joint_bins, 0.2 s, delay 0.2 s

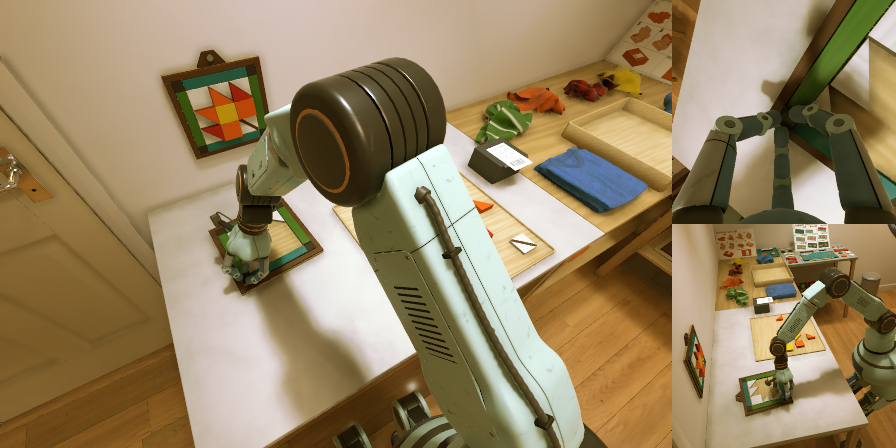R joints -14 33 97 27 42 74, 471 211 40, -6 34 -94, 15 -93 -34, 14, tips 0 -12 145, 16 6 146, -14 4 146. Torso joints 221. Base. Camera 45 177 664, 58 -27 -77, -43 -90 0

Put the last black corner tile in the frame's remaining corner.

128 127 129 128 127 128 0 128 128 128 128 128 128 128 128 128 128 128 128 128
